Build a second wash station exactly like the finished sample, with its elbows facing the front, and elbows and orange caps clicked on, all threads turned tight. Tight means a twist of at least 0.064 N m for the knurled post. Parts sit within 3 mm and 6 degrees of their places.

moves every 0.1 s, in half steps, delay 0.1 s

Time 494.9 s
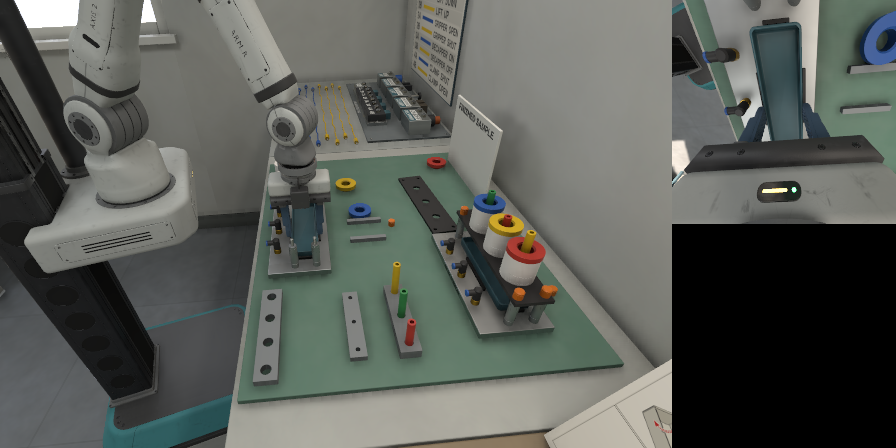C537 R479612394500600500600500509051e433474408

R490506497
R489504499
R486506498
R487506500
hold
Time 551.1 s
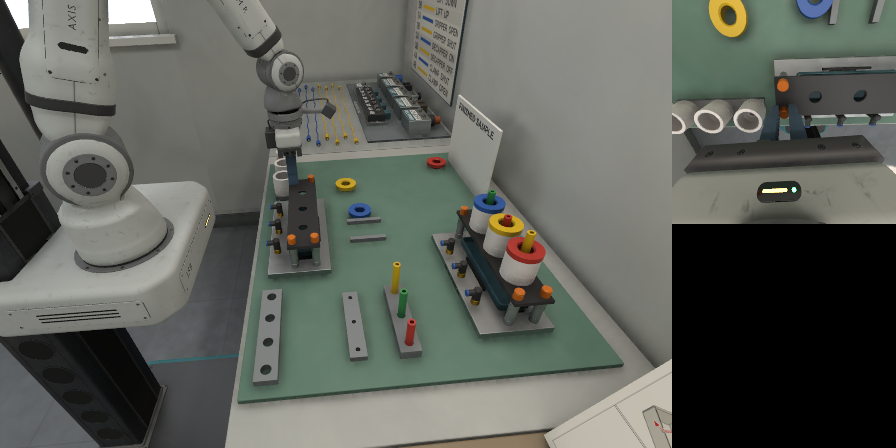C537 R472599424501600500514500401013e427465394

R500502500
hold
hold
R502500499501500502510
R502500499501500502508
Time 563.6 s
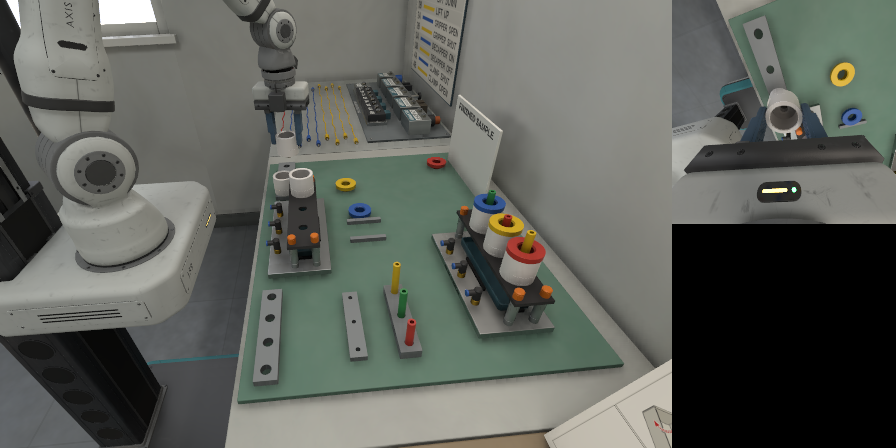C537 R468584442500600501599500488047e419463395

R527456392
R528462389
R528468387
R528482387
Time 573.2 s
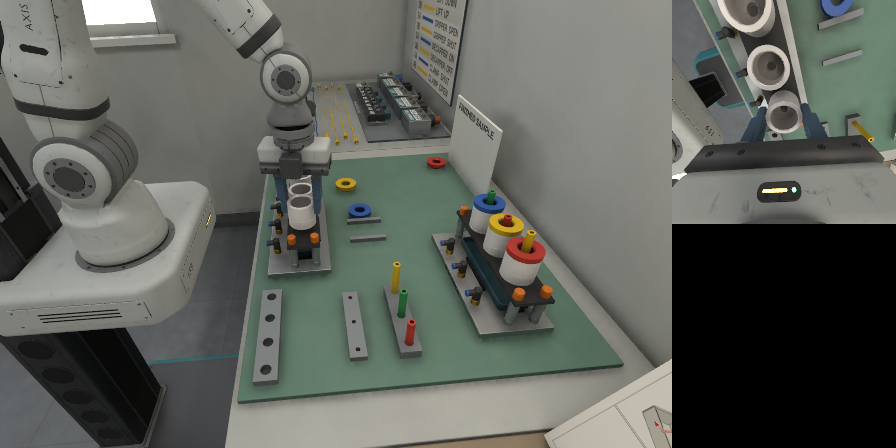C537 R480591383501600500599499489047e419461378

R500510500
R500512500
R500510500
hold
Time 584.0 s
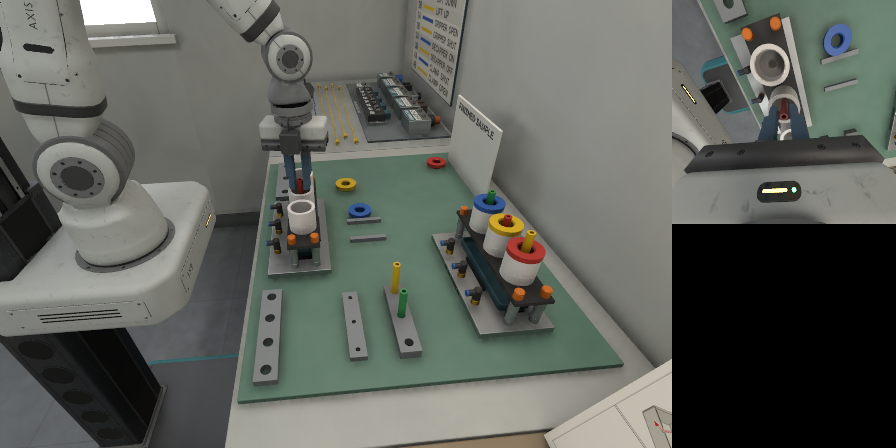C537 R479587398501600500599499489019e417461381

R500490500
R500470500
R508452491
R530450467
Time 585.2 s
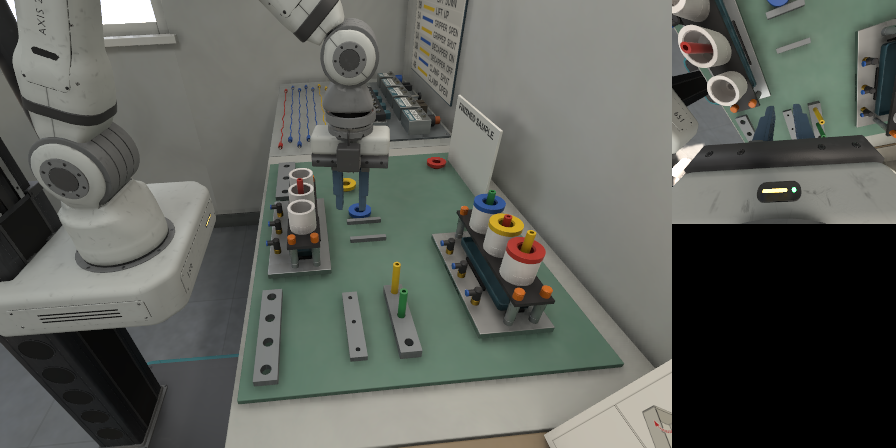C537 R504583370500600501599500489026e433465374

R571536422
R551548445
R529560469
R511566489
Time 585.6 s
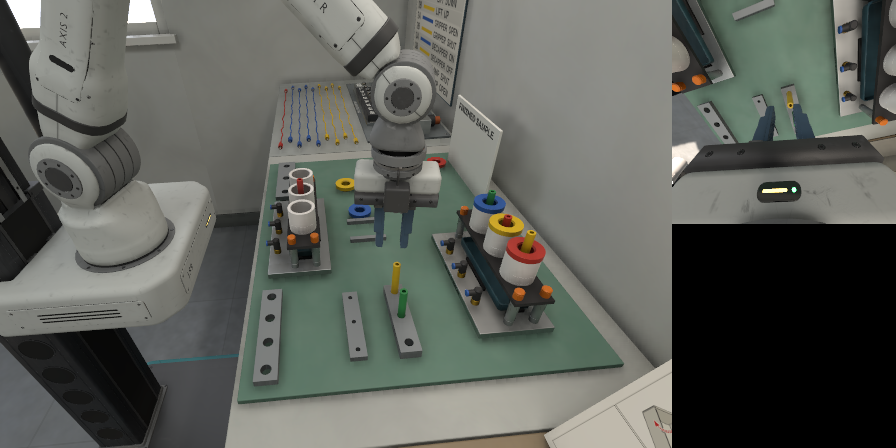C537 R518591355500600500599500489026e448472367

R503564498
R500556500
R500540500
R500520500
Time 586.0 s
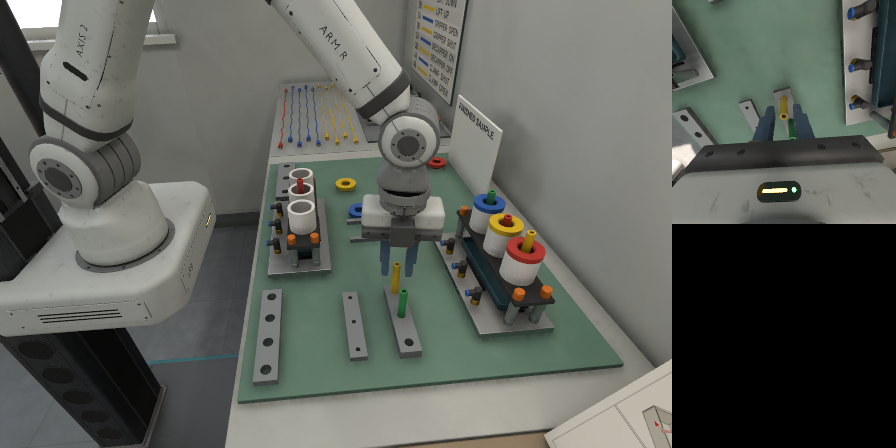C537 R520603354500600500599500489026e456477365

hold
hold
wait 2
R500500500500500500483
hold
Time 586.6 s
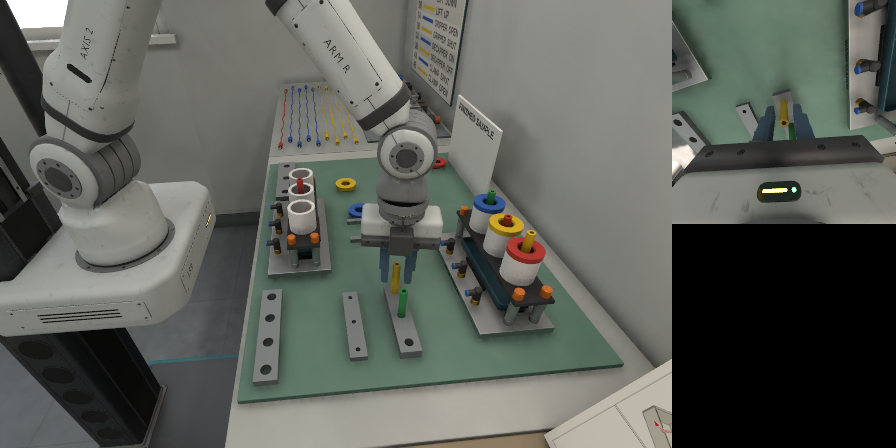C537 R520606354501600500599499489026e457478365

hold
hold
hold
hold
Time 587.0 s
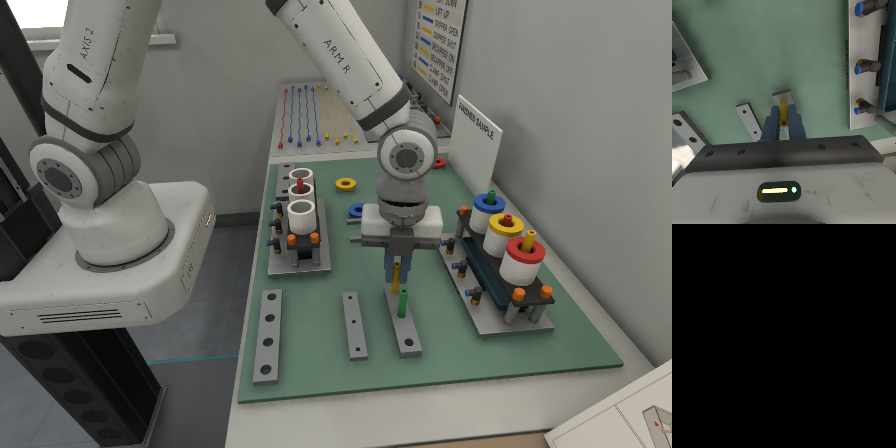C537 R520606354501600500599499489011e457478365

R498492501
R498474501500500500497
R494450505
R478428514
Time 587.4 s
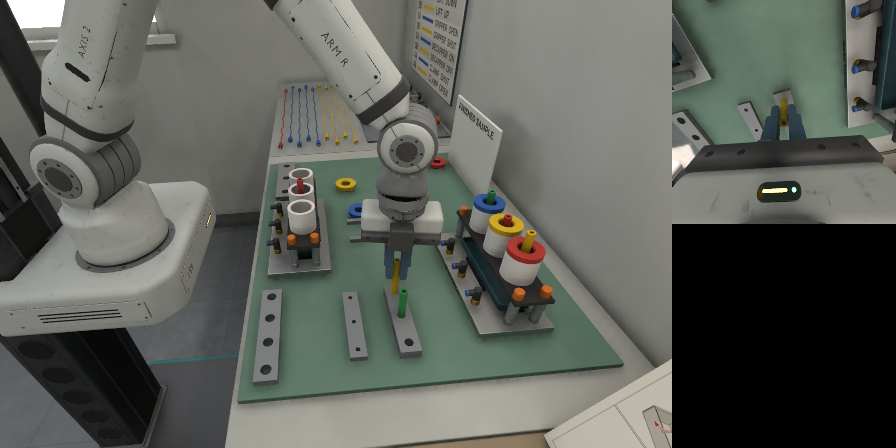C537 R519603354501600500599499489011e456477365

R459420529
R441428544
R428440551
R424446555
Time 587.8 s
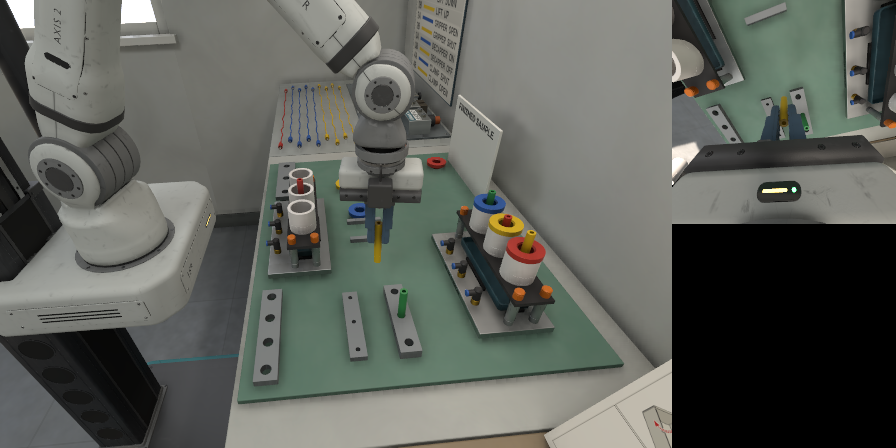C537 R511588360501600500599499489011e443469369

R422448556
R422448556
R422448556
R422446556
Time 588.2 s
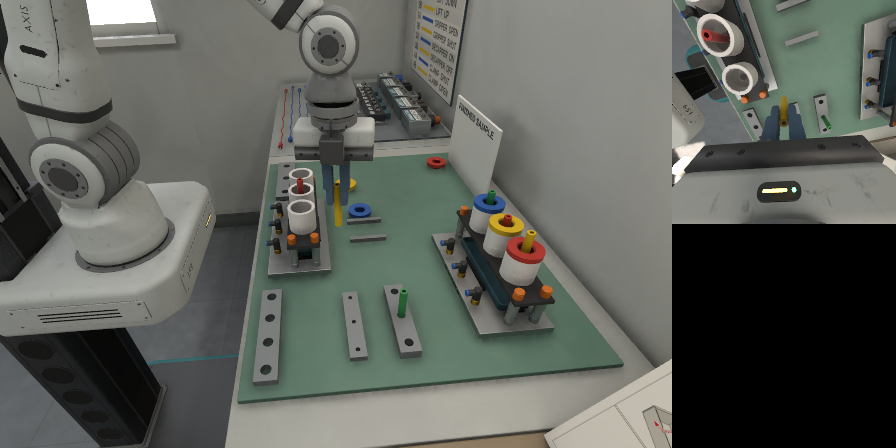C537 R495577372501600500599499489011e423462375

R428458551
R444488542
R462520530
R481546515
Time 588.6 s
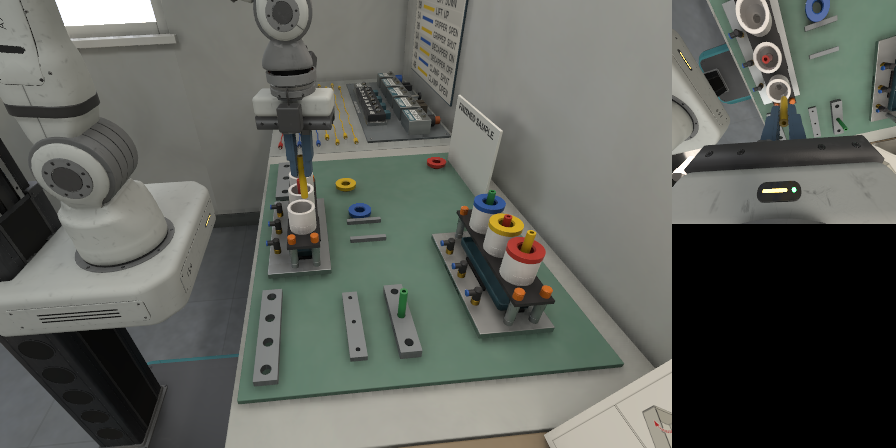C537 R482572381501600500599499489011e405459376

R494554505
R500548500
R502534499
hold
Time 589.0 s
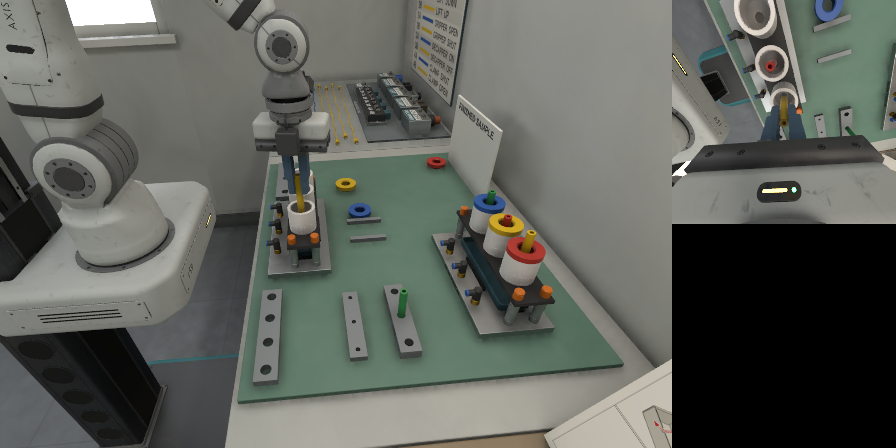C537 R480581383500600500599500489011e410460377

R500504500
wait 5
R500502500
R499506498
R499510498
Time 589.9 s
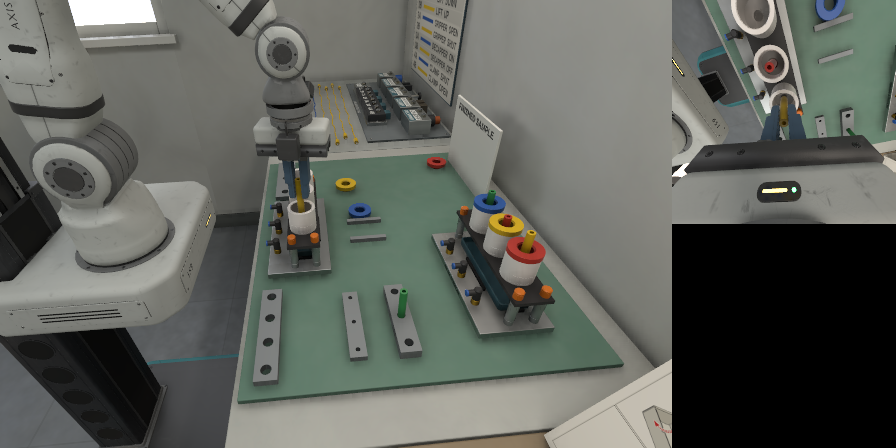C537 R480583383501600500599499489011e412460377

R500512500
R502512499
R500512500
R500512500
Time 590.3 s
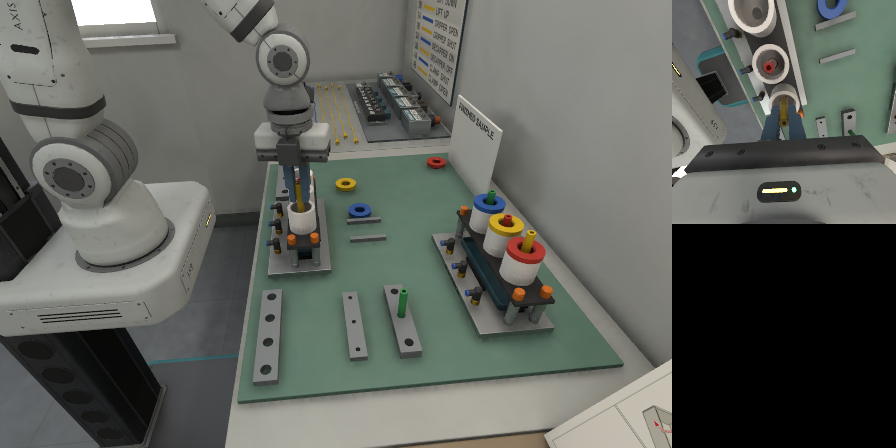C537 R480585382501600500599499489011e414460377

R500512500
R500510500
R500506500
hold
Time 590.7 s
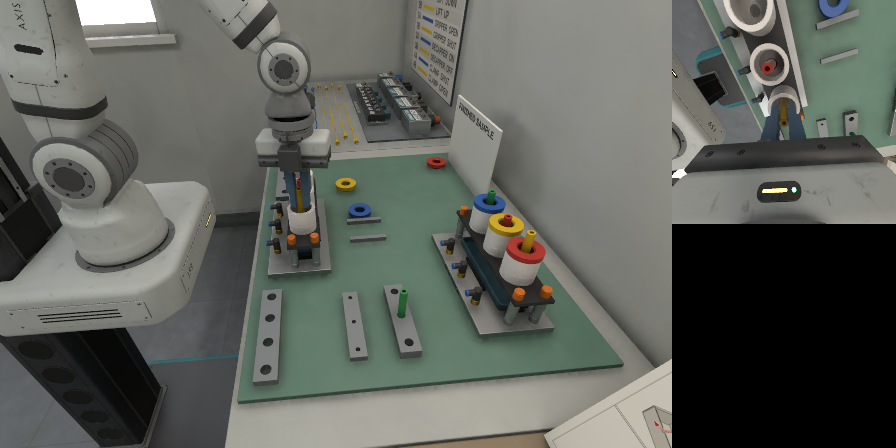C537 R480587382501600500599499489011e416461377

hold
R500500500
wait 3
R500500500500500500508
hold
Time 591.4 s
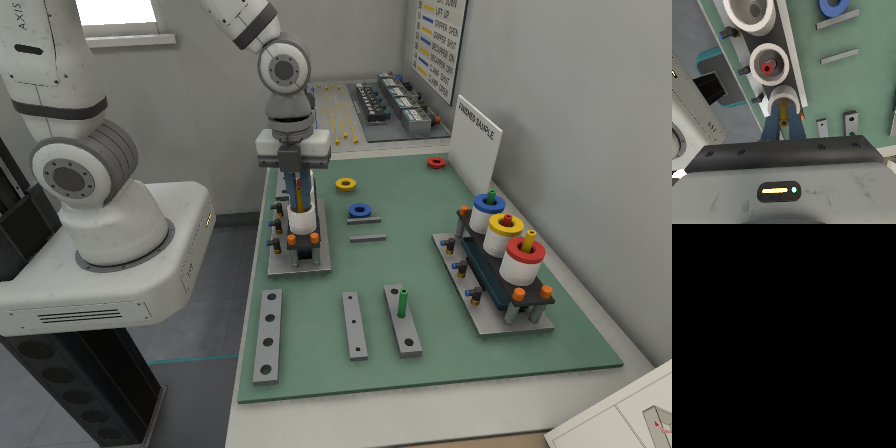C537 R480587382501600500599499489011e416461377

hold
hold
R500496500
R500480500
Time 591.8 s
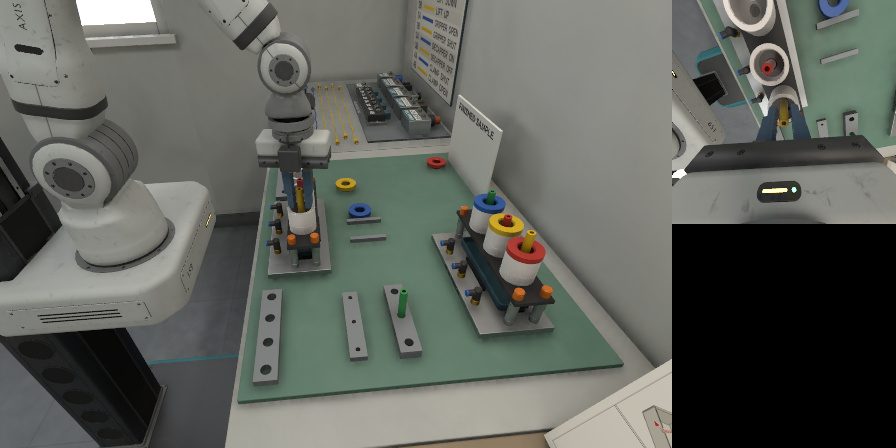C537 R480587382501600500599499489019e416461377

R500456500
R502426499
R508412491
R532442467
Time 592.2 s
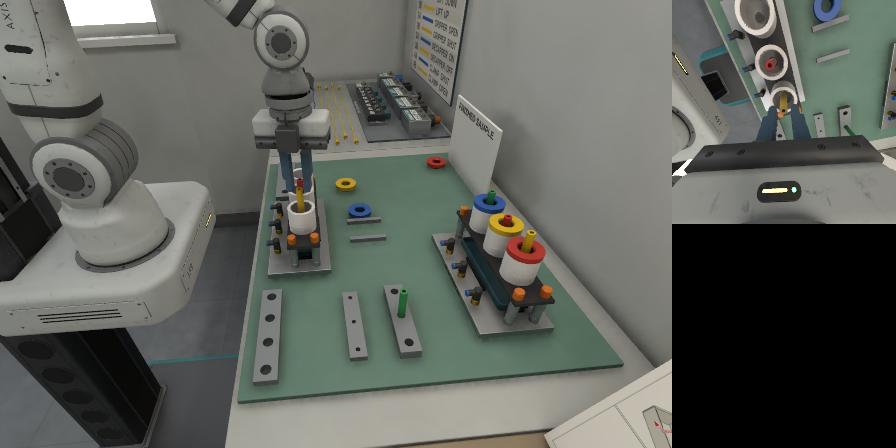C537 R481577382501600500599499489019e409460377

R557488443498500501507
R574526426
R576538425500500500500
R573540425
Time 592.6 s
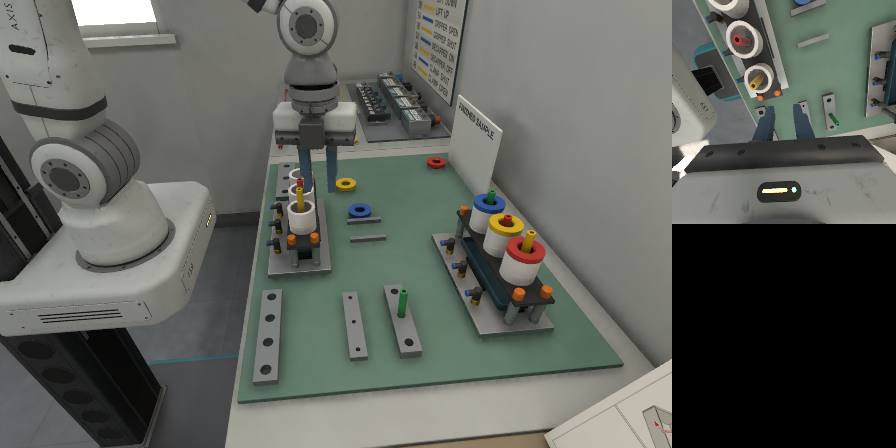C537 R492575371500600500599500489026e414460375

R573542425
R575542424
R573542425
R573542425
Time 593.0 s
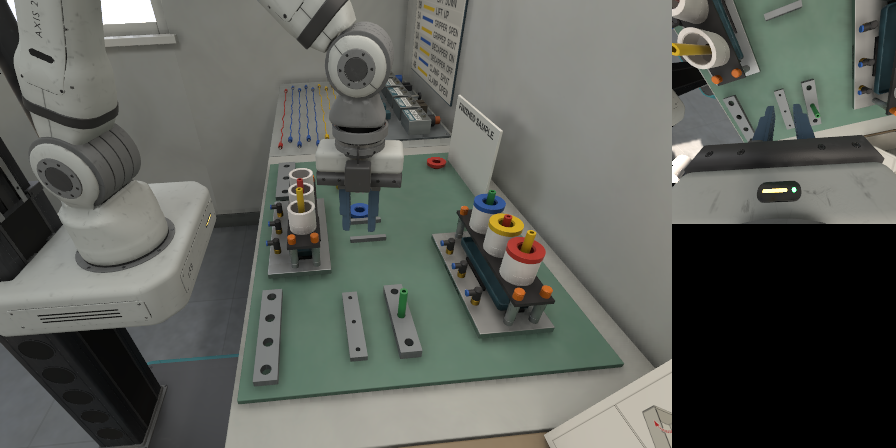C537 R507583355500600500599500489026e433465370

R570546430
R555552444
R537556463
R518560484
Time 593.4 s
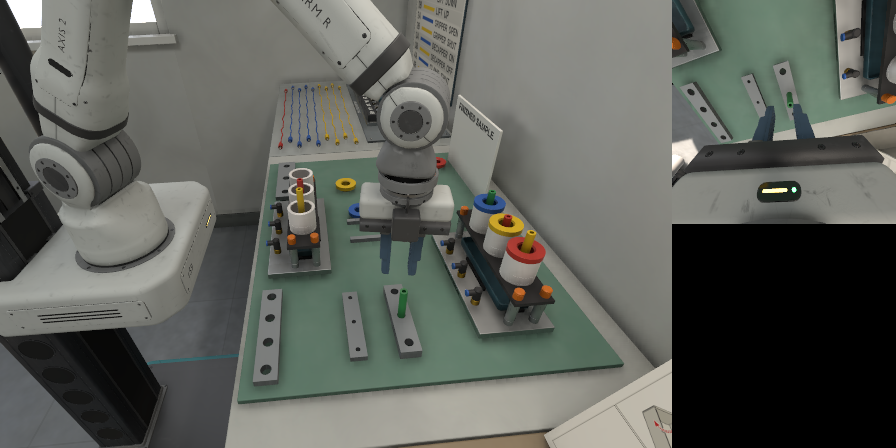C537 R519593343500600500599500489026e449473362

R506560495
R500552500
R500540500
R500522500
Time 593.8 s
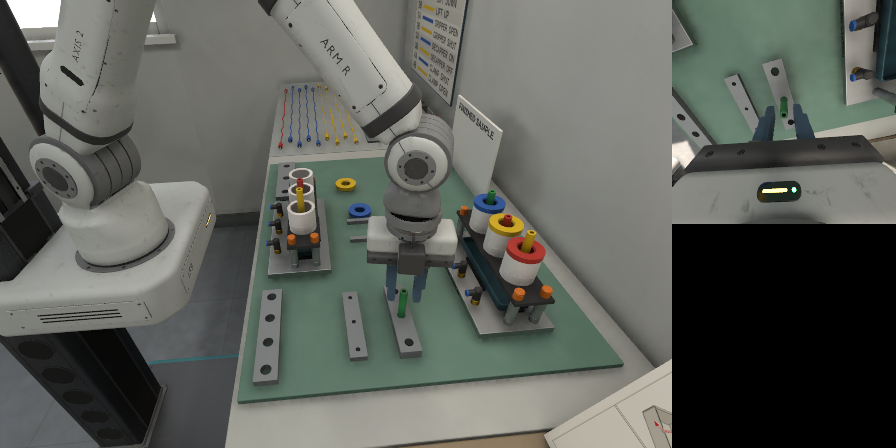C537 R521604341500600500599500489026e457478359

hold
R498500501
hold
R500500500
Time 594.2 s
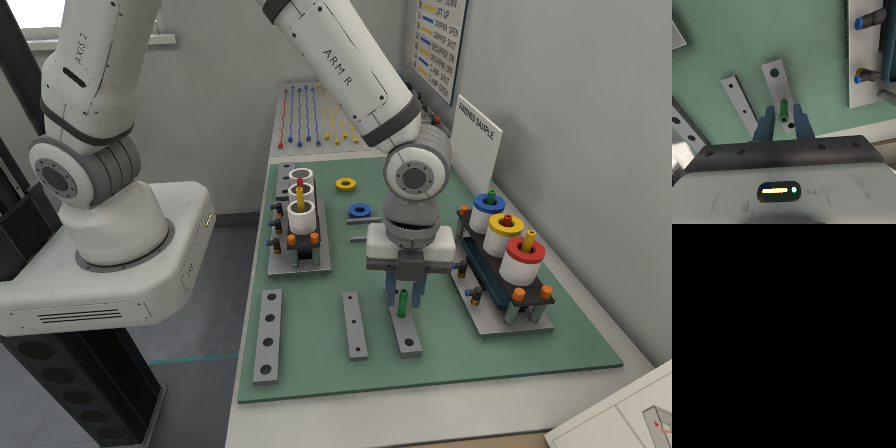C537 R521606341501600500599499489026e458480359

hold
hold
R500500500500500500482
hold
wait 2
